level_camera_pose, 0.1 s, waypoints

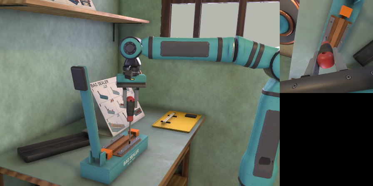R -29 262 1004, 0 100 0, -99 0 -15, 31. Camera 1305, 1 21 98, 100 -3 0
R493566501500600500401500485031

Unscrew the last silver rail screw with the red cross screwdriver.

R493566501500600500440500420022
